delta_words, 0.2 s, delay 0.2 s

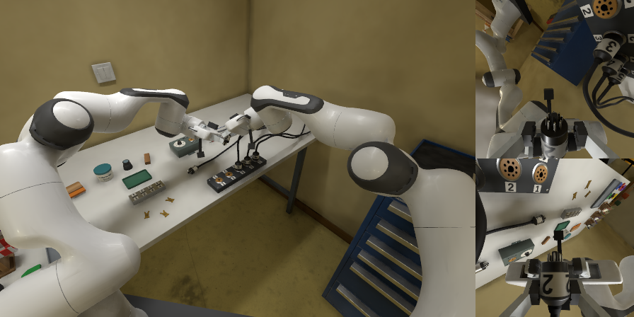R -43 483 784, -83 55 -9, -30 -58 -76, 31. L -62 504 774, 91 23 -35, 17 56 81, 45. Camera 1528, 0 61 79, 100 0 0

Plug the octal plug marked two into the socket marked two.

R left 1 down 9 near 9 tipaway 3 cw 7 tipright 4 close 31 L left 59 down 2 away 11 tipaway 2 ccw 5 tipleft 6
